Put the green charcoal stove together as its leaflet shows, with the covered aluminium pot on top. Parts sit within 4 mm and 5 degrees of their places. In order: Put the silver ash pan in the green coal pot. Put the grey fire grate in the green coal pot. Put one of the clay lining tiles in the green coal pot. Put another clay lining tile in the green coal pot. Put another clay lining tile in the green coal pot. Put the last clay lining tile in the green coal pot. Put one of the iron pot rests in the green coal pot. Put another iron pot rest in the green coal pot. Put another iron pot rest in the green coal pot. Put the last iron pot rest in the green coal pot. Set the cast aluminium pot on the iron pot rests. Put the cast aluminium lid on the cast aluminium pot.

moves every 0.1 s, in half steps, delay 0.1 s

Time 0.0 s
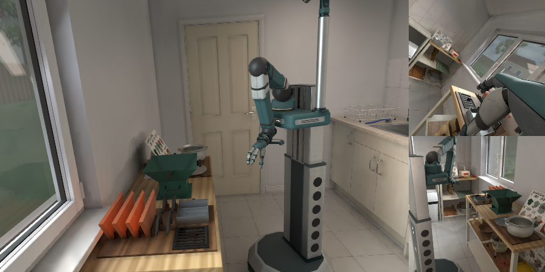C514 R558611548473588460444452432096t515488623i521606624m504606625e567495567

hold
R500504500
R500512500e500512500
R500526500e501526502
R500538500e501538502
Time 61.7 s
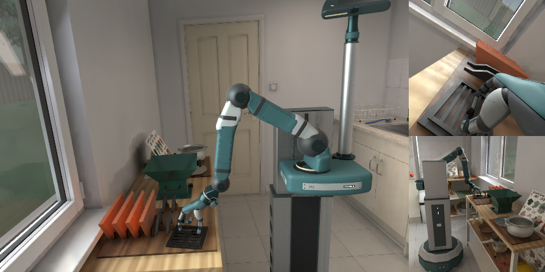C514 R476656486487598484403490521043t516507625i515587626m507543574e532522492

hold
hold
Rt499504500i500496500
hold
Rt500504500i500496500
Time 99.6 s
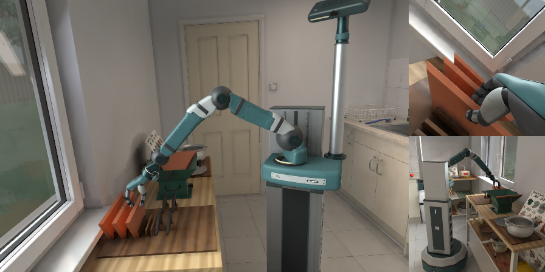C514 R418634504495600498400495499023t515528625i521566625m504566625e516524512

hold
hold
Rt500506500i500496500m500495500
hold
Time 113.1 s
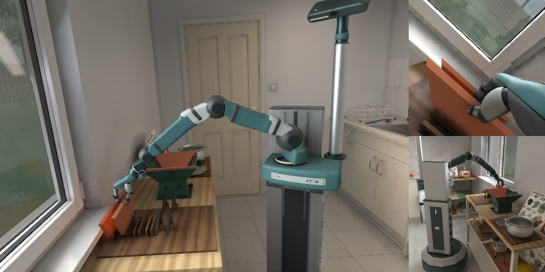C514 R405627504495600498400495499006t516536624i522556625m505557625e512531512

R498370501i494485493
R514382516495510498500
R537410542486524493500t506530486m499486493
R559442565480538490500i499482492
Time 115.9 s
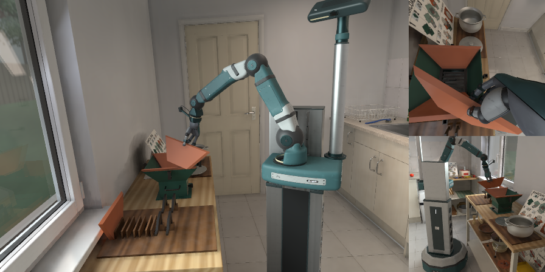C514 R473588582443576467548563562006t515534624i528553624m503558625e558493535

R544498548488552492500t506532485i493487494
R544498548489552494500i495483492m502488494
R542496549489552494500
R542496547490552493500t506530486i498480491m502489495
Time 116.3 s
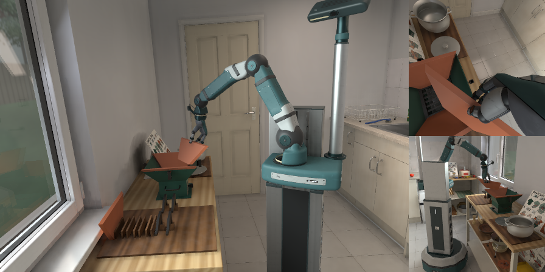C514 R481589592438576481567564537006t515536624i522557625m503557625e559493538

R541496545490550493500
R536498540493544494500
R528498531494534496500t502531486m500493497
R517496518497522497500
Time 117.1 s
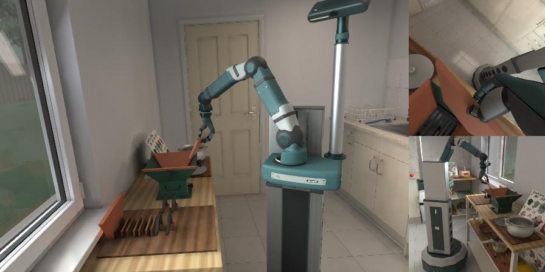C514 R491588604439579503579561498005t517536624i520557625m504555624e559495543

hold
hold
hold
R502498499
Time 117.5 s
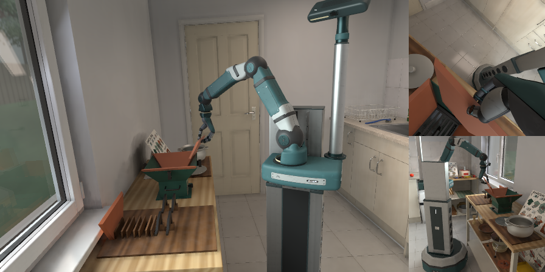C514 R491589604439579503579561498006t517536624i520557625m504556625e559495543

R501498497t501530486
hold
hold
hold
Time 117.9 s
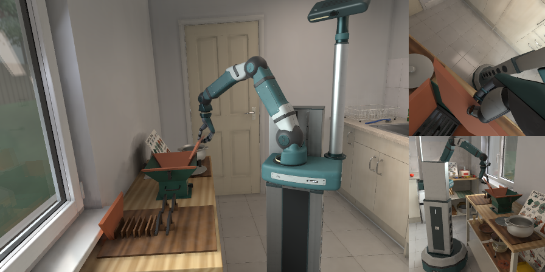C514 R491589604439579503579561498006t516536624i520557625m504556625e559495543

R504516500504496505500
R507538501509492509500
R507554501512488512500t500530486
R504556500512488512500
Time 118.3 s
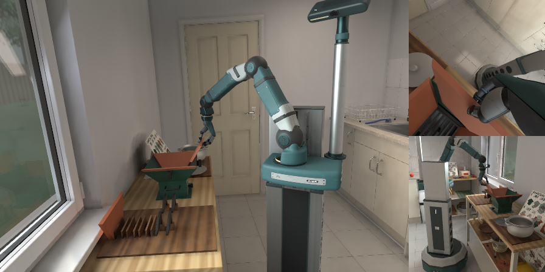C514 R491596605435576504576565505006t516536624i520557625m504556625e559495543

R496554500509490509500
R484546499504492505500
R475540498501494502500
R473538499501496502500
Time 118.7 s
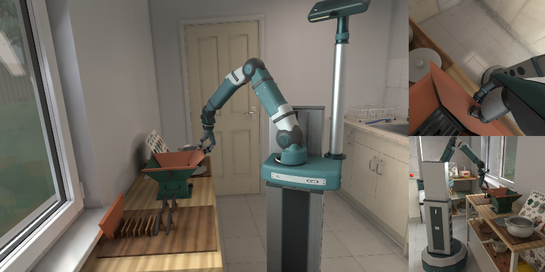C514 R489605605432573503573567512006t515536624i520557625m504557625e557497545

R475536498501496502500
R477534497500496500500t500523491i500484494m501493497
R486520498t500508497i500494498m500498499
R493504499t500499500i500501500m500501500
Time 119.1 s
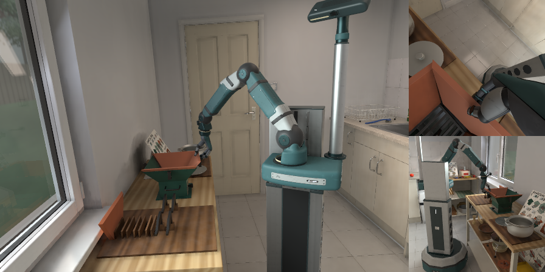C514 R484613604432574501573567514006t516535624i520557626m504556625e551501549

Rt499497500i499503500m500504501
Rt499495500i500504500m500505500
Rt499493500i500506499m500508500
Rt500496500i501506499m500508500
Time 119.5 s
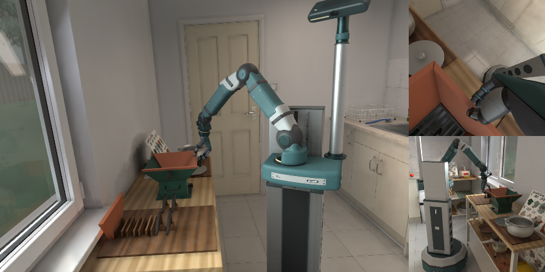C514 R483613604432573501573567514014t515531624i520562626m504560625e550502549

Ri501503499m500508500
Ri501500500m501506501
R504494500m501506501
R518476501500502500500
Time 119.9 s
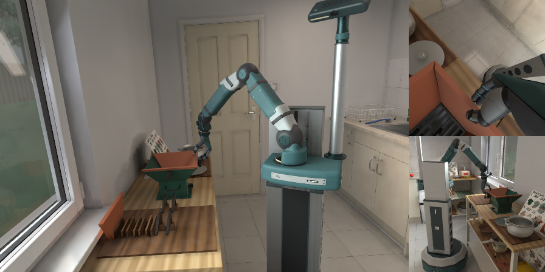C514 R483613604432573501573567514022t515528624i521566625m504565624e550502549

R523458498t500499500m500503501
R513446490503494501500i500501500m499498500
R492452477504480500500m499496500
R468474464507464501500
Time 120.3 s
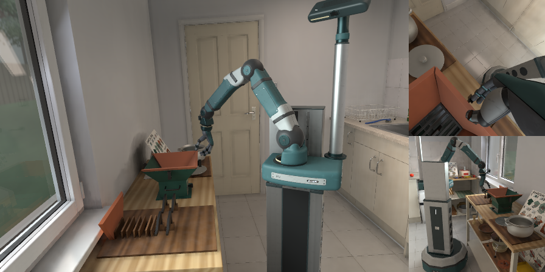C514 R486604603432573500572567517024t515528624i521566625m504569625e555498545

R455492455510452502500m500498500
R451500450512448503500
R451500450512446503500
R448500449514446502500
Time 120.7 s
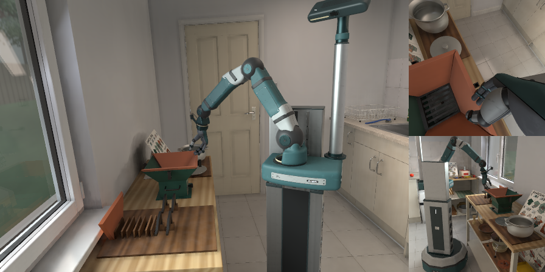C514 R478602593434573483560566545023t515528624i521566625m504566625e555496541

R448500449514448502500
R447498447514448502500
R449498447515448504500
R449498447515448504500
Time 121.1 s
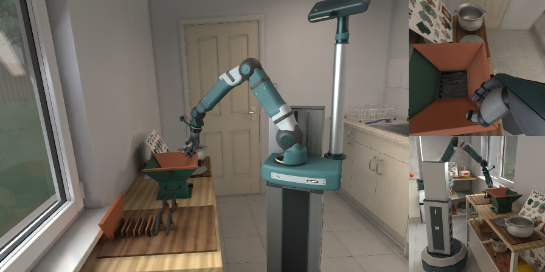C514 R467602582443574466537561570023t515528624i521566625m504566625e552497538

R446500446515450504500
R446498446516450501500
R446498446517448503500
R448498445517450503500
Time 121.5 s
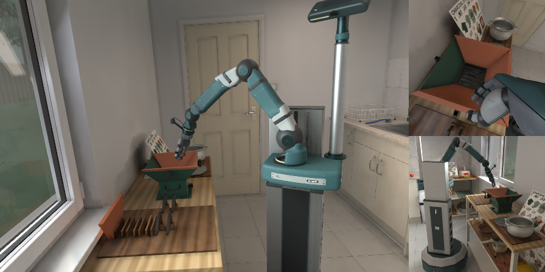C514 R457602571456578456507552585023t515528624i521566625m504566625e548498536

R445498444517450503500
R446498441519450502500
R445500442520450504500
R444502440520450504500
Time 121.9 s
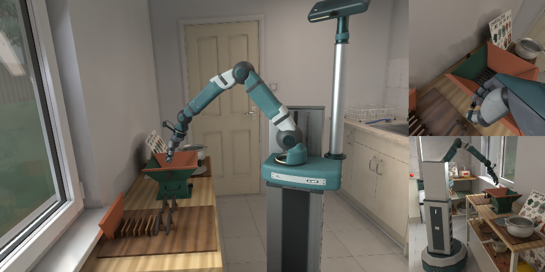C514 R447602560472584453474540588023t515528624i521566625m504566625e543500533

R443502438520450504500
R439506435520450506500
R439510434520450506500
R436514433520452506500
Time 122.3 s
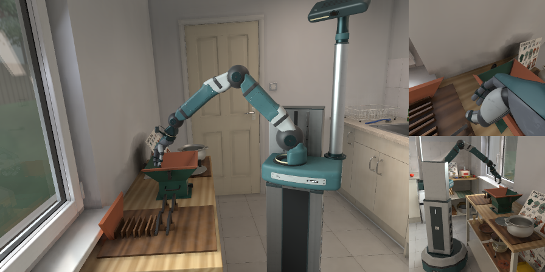C514 R434603546487590459438525575023t515528624i521566625m504566625e535505528

R432518430520452506500
R431524426522452505500
R427528423523452507500
R421532420522452510500
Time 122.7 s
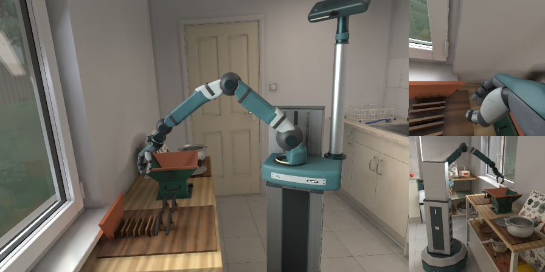C514 R422607533496595469418514555023t515528624i521566625m504566625e528511525

R418536417522452510500
R417540415524452509500
R418540417524454509500
R424538421522458510500
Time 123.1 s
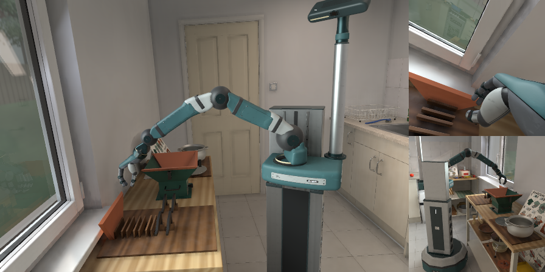C514 R405615517499599485403502524023t515528624i521566625m504566625e516524519

R435534431518466509500
R452526447515474509500
R467516467510484507500
R484506485
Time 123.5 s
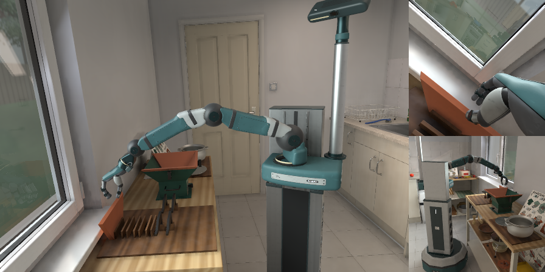C514 R393621505496600497400496501023t515528624i521566625m504566625e508540513

R496502495501498502500
hold
R501500497
hold
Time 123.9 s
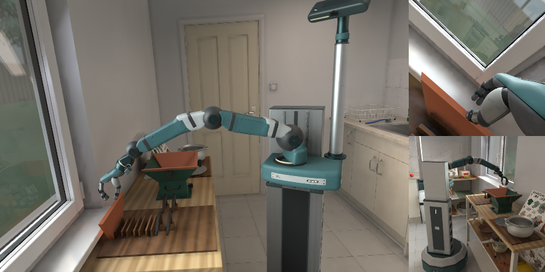C514 R392622504495600498400494499023t515528624i521566625m504566625e507543512

hold
hold
R501518502
R503536501
R503546501
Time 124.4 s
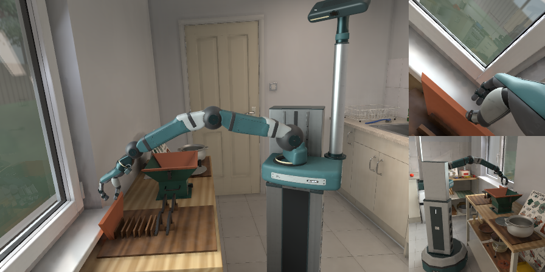C514 R392623504494600498400494499023t515528624i521566625m504566625e507544512

R502540499
R503538501
R503534501
R500520500
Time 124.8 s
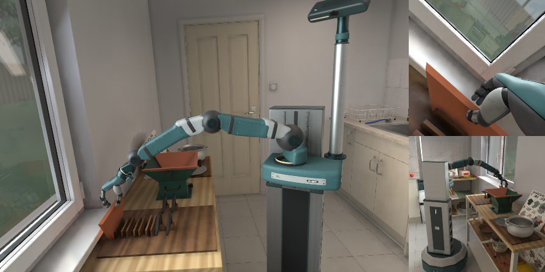C514 R392632504495600498400495499023t515528624i521566625m504566625e506548512

hold
hold
Rt500505500i500496500m500495500
hold
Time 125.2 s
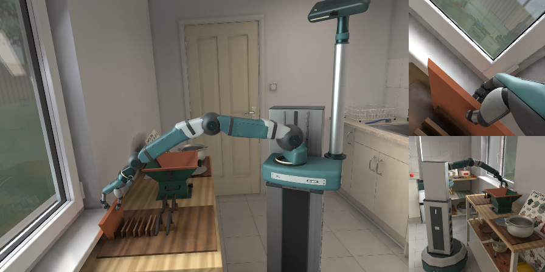C514 R392634504494600498400494499022t515528624i521566625m504565625e505549512

Ri500496500m500495500
Rt500504500i500496500m500495500
Rt500504500i500496500m500495500
Rt500504500i500496500m500495500
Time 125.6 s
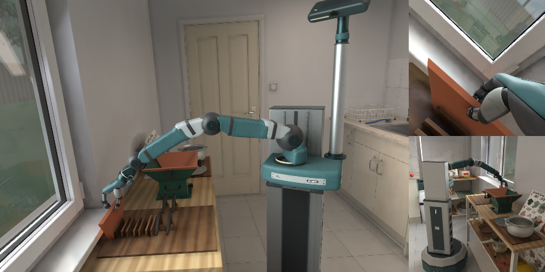C514 R392634504494600498400494499012t515533624i521561625m504559625e505549512

Rt500499500i500495500m500501500
Ri500495500
Rt501508498i500497499m500496499
Rt502521493i499490496m501491497
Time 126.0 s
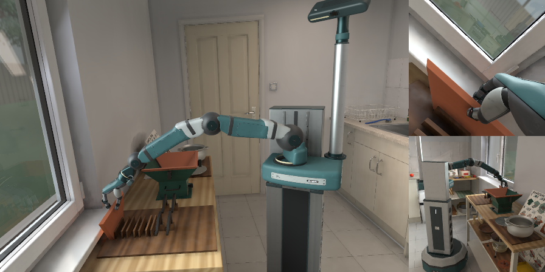C514 R392634504494600498400494499011t515532625i521557626m504559626e505549512

Rt504532487i499484492m501488495
Rt504532485i499481491m501488494
Ri499480491m500487494
R502500499
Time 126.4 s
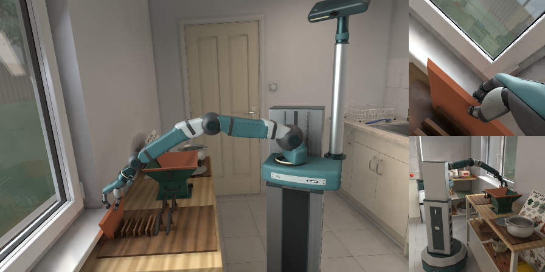C514 R392634504494600498400494499006t516536624i524557625m505557626e505549512

hold
R500500496i490483492m501489495
hold
R500496496
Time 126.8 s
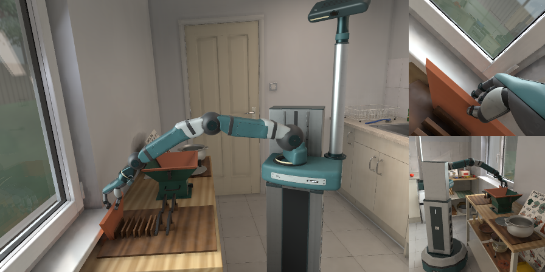C514 R392634504495600498400494499006t515536624i522557625m504557626e505549512

R499472498
R496444502
R494410501
R496388500
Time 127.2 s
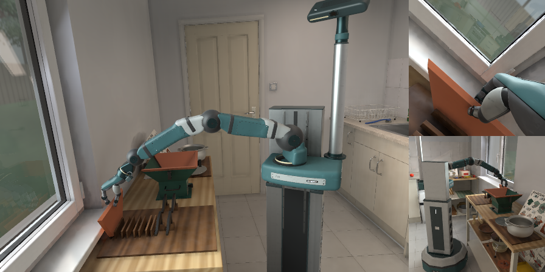C514 R392628504495600498400495499006t514536624i516557625m504557626e506547512

R496376500
R496380502
R498402501t501531485i504480490
R500430500
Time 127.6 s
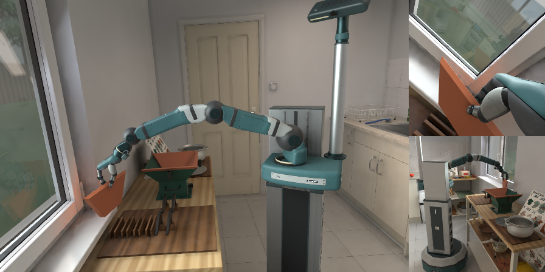C514 R391604504494600498400494499005t517536624i516557625m504555625e509538512

R500462500
R500484500
hold
Rt499531486
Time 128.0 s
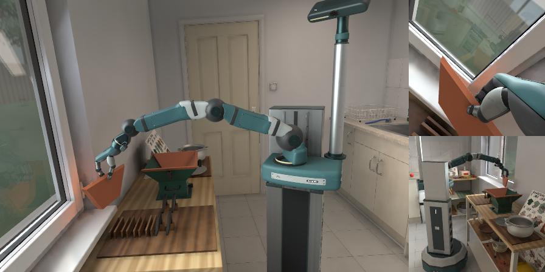C514 R391598504495600498400495499005t517536624i516557624m504555625e510535512

R501496497
B499500506
R502496499 B496500519
R504496498 B493500534
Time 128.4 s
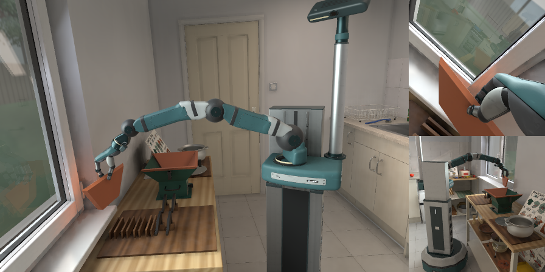C514 R391598502495600498400495498005t516536624i516557624m504555625e510536512

Rt498531485i503479490 B491500548
R503494497500500500500 B489499559
Ri501480491m501490494 B487499568
Ri496485493m501488493 B485499574
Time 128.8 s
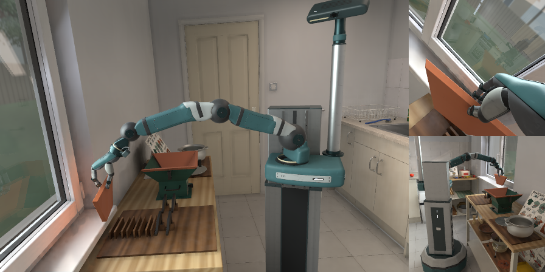C514 R400598471495600497402495481005t511536624i526553624m504559627e516536501

R503494501t505531485i494491496m500484491 B485499577
Rt509531486i494494497m500481490 B484499580
Rt512530487i497490496 B485499578
Ri498486494m502482491 B486499574
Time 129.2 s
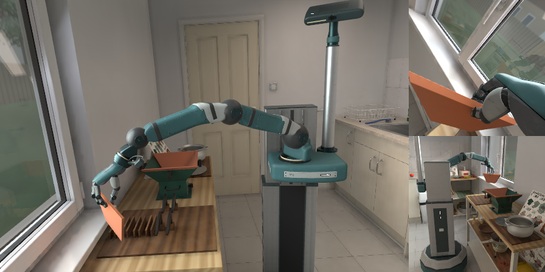C514 R417598439496600496408495462005t508537623i522555624m503560626e524535493

B487499566
Ri499482492m501485492 B488499556
B491499545
R499494503m503487494 B494500532
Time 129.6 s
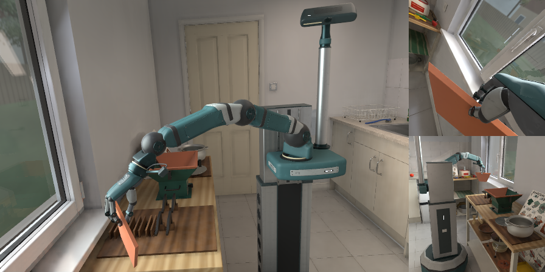C514 R438598414497600495416495446006t512536624i521557625m502557626e534535485

R499496503 B497500517
R497496503 B496500504
B490500498
Rt507531486i498483492m501486492 B479500495
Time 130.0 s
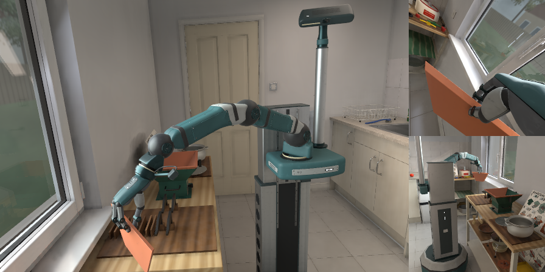C514 R443598409497600495418495443006t512536624i522556625m504557626e537536484

B468500495
R501494506 B458500494
B449500493
Rt508531485 B441500491
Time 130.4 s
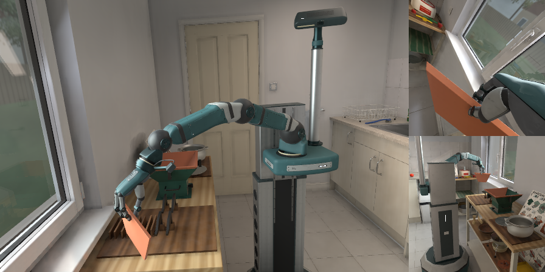C514 R439598429497600496417495444006t513536624i521556625m504557626e534536502

B436500490
B432500489
B430501488
B430501488
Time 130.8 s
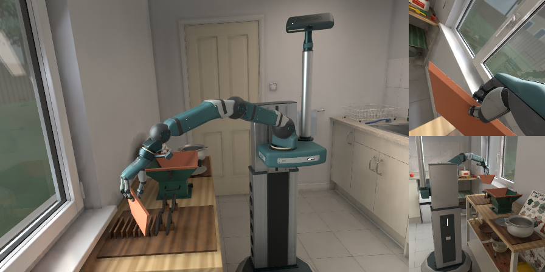C514 R434598457497600496416495446006t514536624i521557625m504557626e532536523

B433501490
B436500492
B442500492
B450500492
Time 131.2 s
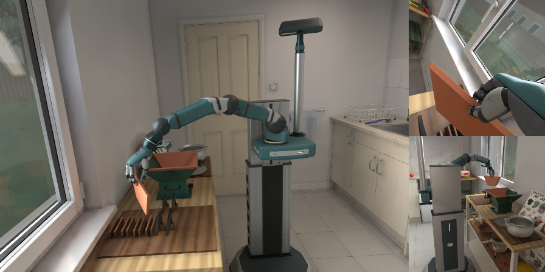C514 R430598489496600495414495449006t514536624i521557625m504557625e529536553

B458500492
B468500494
B480500496
B491500499
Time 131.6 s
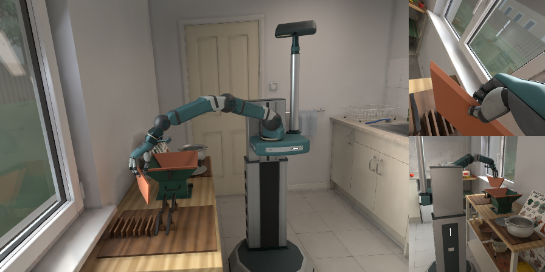C514 R427598509496600495413495450006t514536624i521557625m504556625e527536573

hold
hold
hold
hold
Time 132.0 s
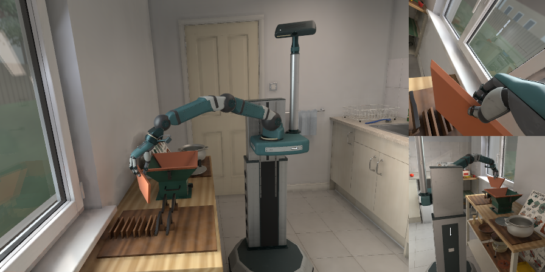C514 R427598510496600496413495450006t514536624i521557625m504556625e527536575

hold
Rt508531486i498481492
hold
hold
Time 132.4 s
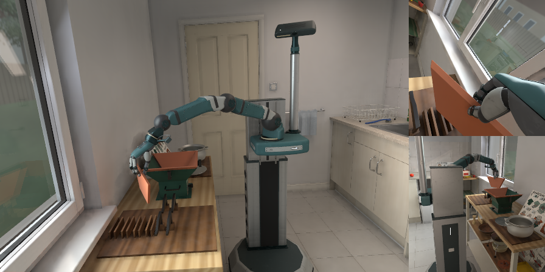C514 R427598510496600496413495450005t516536624i518558625m504556625e527536575

R498480521502502499500
R495462542501506497500t502531485i503479490m501491494
R490440569501510497500t499530486i503478490m500493496
R487432587502512495500t496529486i503477489
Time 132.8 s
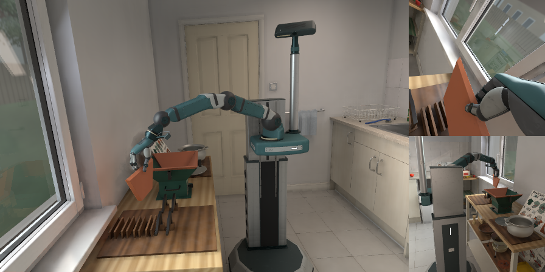C514 R425592517497600496411496454003t523537624i521559626m505551623e528531579

R486430599504514494500t495530486i499478490m500495498
R483436607503516492500t496531485i496481491m501492496
R482448614505516491500
R482462618505518491500i502479491
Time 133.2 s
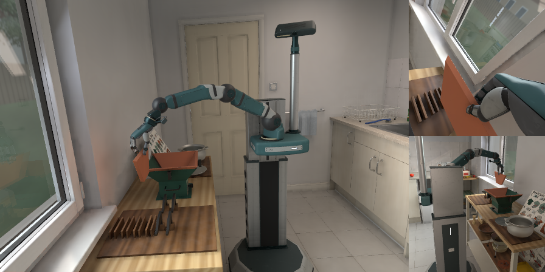C514 R423581536501600498407501462004t520536624i521558625m504553624e528524586

R481476621503518492500i497481492
R482488623503518492500i495485493m501487494
R481496626503520492500
R479502626502520490500
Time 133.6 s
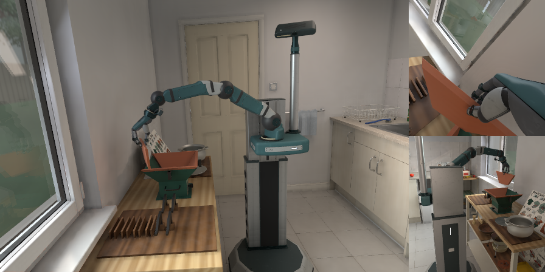C514 R419577560507600500403507475006t516535624i524556625m504557625e528520595

R480510624502520490500
R480516624503518492500i498483492
R483520620503518492500
R485522610501516493500
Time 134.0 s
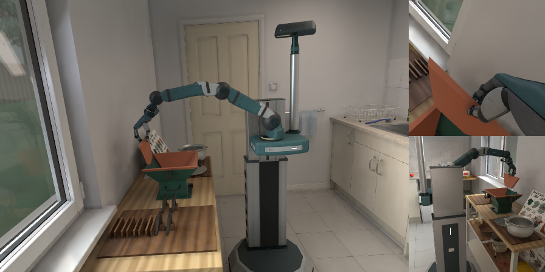C514 R415580586513599500402513489006t516535624i521556625m504556625e524522604

R487518587501514493500
R491512561500510496500
R495504533
hold
